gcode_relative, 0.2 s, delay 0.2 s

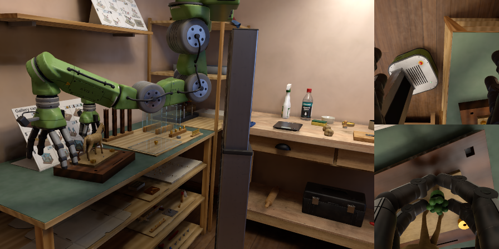R 566 -123 924, -1 0 -100, -50 -87 0, 0, tips 18 -6 146, 18 7 146, -18 20 147, -18 -19 147. L 439 450 1046, 0 0 -100, 92 -39 0, 126, tips 18 74 147, 18 -74 147, -18 -74 147, -18 74 147. Base. Camera -18 1244 1356, 8 -97 -23, -99 -10 4

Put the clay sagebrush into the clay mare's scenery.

T1 G91 G1 X0.1 Y-0.1 Z-1.4 A-0.7 B-0.2 C0.0 S0.0
